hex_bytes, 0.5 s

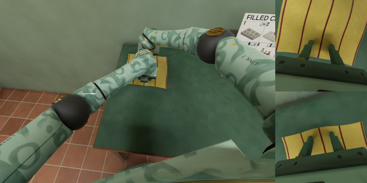R 65 501 607, 6 87 49, 99 -1 -11, 47. L 38 501 426, 5 91 42, 99 0 -11, 47. Base. Head -15 56. Camera 1326, 0 83 56, 100 0 0

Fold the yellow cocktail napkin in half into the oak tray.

7CA80384D80080080092F7DB7FE852800800800931800800800800800
